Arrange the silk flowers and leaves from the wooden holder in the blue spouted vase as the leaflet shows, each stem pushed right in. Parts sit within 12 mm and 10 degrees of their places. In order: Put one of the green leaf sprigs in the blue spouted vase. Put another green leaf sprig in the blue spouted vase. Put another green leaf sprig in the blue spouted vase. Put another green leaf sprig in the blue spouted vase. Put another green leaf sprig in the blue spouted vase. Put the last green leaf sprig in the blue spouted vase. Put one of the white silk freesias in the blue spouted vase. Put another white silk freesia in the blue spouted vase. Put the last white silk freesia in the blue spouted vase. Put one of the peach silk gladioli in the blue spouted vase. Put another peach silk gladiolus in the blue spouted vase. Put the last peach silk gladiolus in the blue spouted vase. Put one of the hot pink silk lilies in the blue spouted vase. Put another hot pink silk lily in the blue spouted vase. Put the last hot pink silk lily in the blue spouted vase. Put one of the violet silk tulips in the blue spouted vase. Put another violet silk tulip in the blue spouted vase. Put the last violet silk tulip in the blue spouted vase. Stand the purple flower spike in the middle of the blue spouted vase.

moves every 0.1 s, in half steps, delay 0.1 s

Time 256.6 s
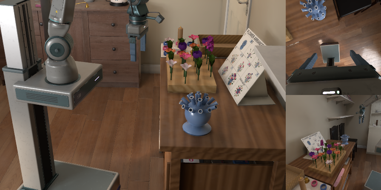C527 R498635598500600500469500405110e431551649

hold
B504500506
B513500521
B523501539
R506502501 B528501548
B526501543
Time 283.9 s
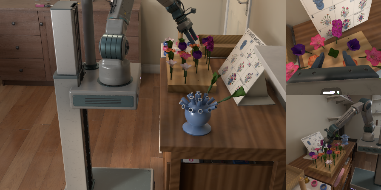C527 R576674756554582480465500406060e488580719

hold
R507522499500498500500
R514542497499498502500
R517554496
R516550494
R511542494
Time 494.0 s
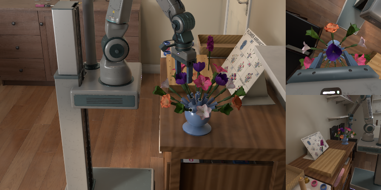C527 R543658597506600503454500589068e488550646

R511446533502498501500
R527458567
R539472589502494501500
R546480599502490501488
R548488604502486501500
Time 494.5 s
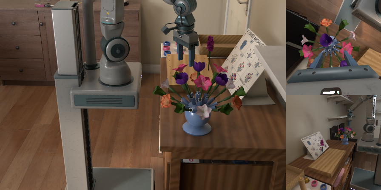C527 R547645608506600504452500588068e473549644

R549492607501484503500
R547496606501480503500
R547498606504476502500
R545500605504476502500
R545500605502478501500
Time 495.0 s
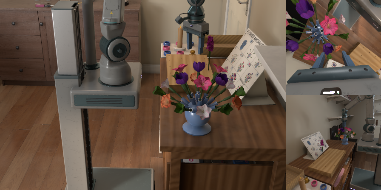C527 R559643636503600505438498579056e479549647

R542504608502478501500
R540504607502476501500
R538506607500476500500
R537508608500476500500
R537508610500476500500
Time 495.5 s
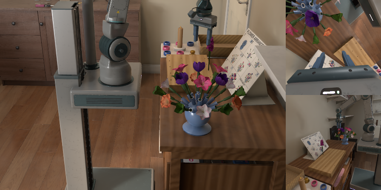C527 R571644664501600506423497564056e490550656

R536508608498476499500
R533508609498478499500e540520557
R533510609498478499500
R533508609498476499500
R534508607498476499500
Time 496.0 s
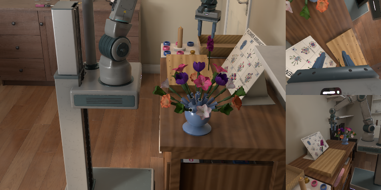C527 R580646693499600504411498546056e501555670

R533506609496478498500
R535506609496480498500
R536508608498484499500
R536512606498488499500
R535520603498492499500
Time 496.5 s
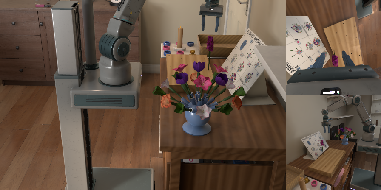C527 R589648722499600501404499529056e513565686

R532526597
R522534569500498500500
R512534536
R505522513
hold
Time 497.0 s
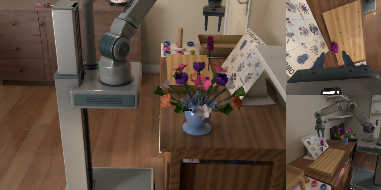C527 R596655742499600499403500525056e523579699

hold
hold
hold
hold
R499524497501500498500
R497548497
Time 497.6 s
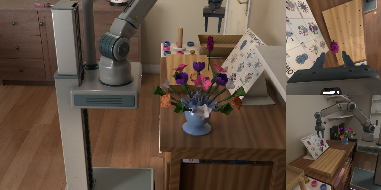C527 R596656743500600499403500525056e523580699

R496558498
R499556502
R500548500
R500538500
R498522499
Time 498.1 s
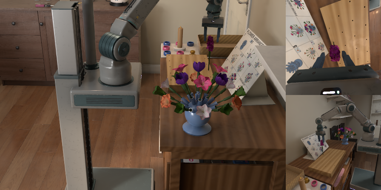C527 R596670743500600500403500524056e524582701

hold
R500498500
hold
R500500500500500500460
R500500500500500500460
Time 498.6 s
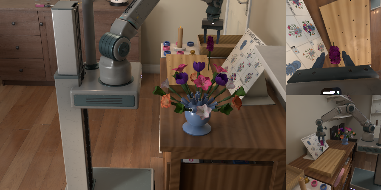C527 R596672743500600500403500524056e525583701

R500500500500500500460
R500500500500500500490
R500500500500500500490
R500498500500500500490
R501498498500500500490
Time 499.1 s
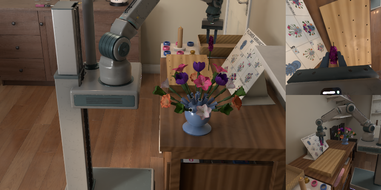C527 R596672743500600500403500524024e525583701

R500500500500500500490
R498500499500500500490
R500500500500500500490
R500498500500500500491
R500500500500500500492
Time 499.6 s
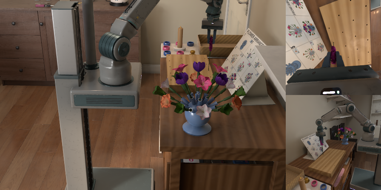C527 R596672743500600499403501524016e525583701

R500500500500500500492
R501500498500500500492
hold
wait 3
R501474498
R501450498
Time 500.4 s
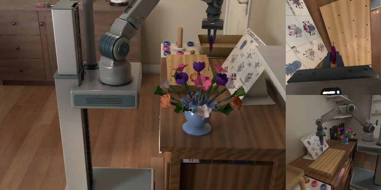C527 R596672742500600499403500524015e525583701

R499434493
R498432486
R500426461500504500500
R501426433499506502500
R499430412499510502500
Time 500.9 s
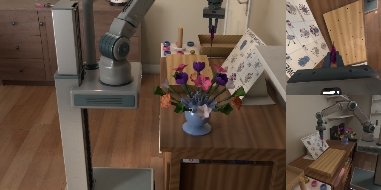C527 R596654737501600500403501526015e521577697

R499436408499514502500
R498440405498518504500
R499442403498522504500
R498446401498524504500
R495448397498524504500
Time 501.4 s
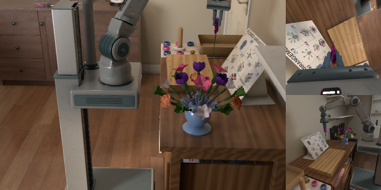C527 R596638712498600499409499541015e516566684

R495452397498524504500
R495456397498524504500
R492460394499524502500
R490462393497524501500
R486464393497524501500
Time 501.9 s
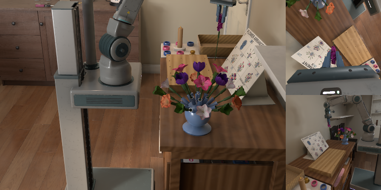C527 R594626685496600500420497560015e511559673

R483468394497524501500
R480472393498524499500
R473476392498524499500
R469478392499524497500
R464482394499524497500
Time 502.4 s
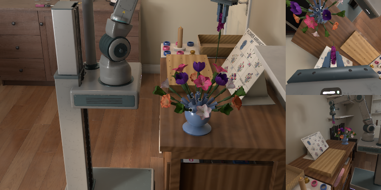C527 R588618656496600499435498576015e504555663

R458486396499522497500
R455488399499520497500
R450492399499518497500
R445496401501514498500
R442502404501510498500
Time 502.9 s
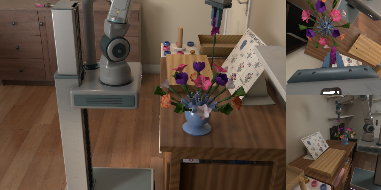C527 R576615629499600500451500587015e494551653

R440508408
R440520412499502497500
R445532421
R463540446
R481540474
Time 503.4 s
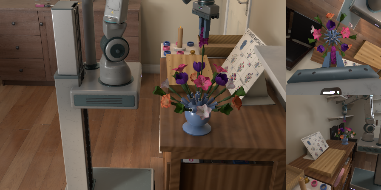C527 R561621607501600500454500589015e484549647

R492526492
hold
hold
hold
R502500501
hold
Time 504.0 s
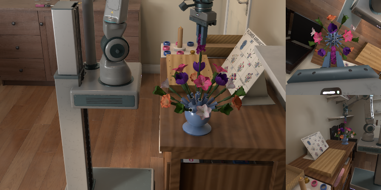C527 R559625605500600500454500589015e484549647

hold
hold
hold
R499500502
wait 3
R510514502
R518528504
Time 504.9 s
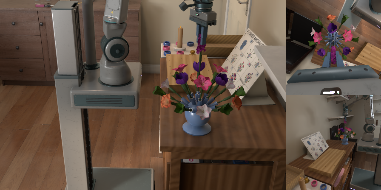C527 R559625605500600500454500589015e484549647

R514532504
R502528501
R496526498
R501528498
R502530501
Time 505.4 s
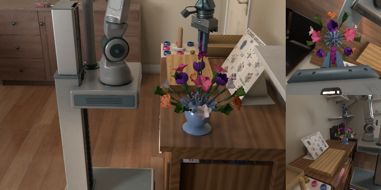C527 R561632606500600500454500589015e488550648

R500532500
R498528499
R500524500
R500514500
hold
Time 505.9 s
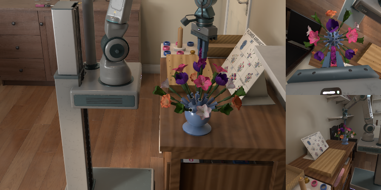C527 R562640606500600500454500589015e491550648

hold
hold
R500504500
R500506500
hold
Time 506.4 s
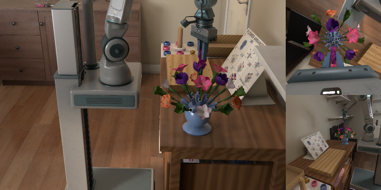C527 R562641606500600500454500589015e491550648

hold
R500506500500500500540
R500506500500500500540
R501504498500500500526
hold
R500484500
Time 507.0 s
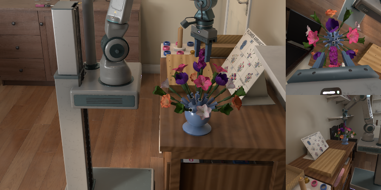C527 R562642606500600500454500589056e492550648

R502460501
R499440502
R497428501
R483426508
R461430520
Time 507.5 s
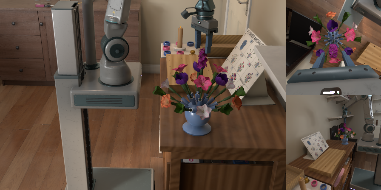C527 R562630606501600500454501589056e487550647

R436436531500500500540
R419442539500500500540
R413446543502500501540e382510461
R413448544501500503521e388518461
R425456537
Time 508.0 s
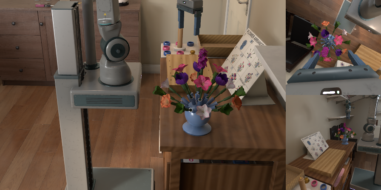C527 R545614614501600500454501589097e461549641

R444468528
R468480519
R487492510
hold
hold
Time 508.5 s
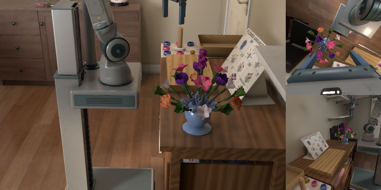C527 R532606620500600500454500589110e446553637

R500500500500500500500
hold
hold
hold
hold
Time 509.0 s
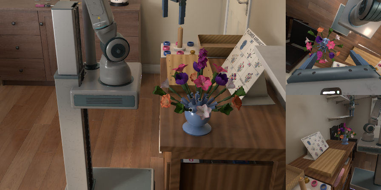C527 R532606620500600500454500589110e446553637

hold
hold
hold
hold
hold
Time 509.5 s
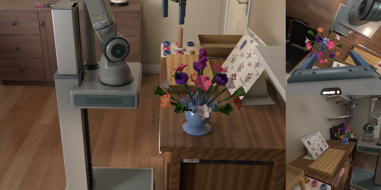C527 R532606620500600500454500589110e446553637

done
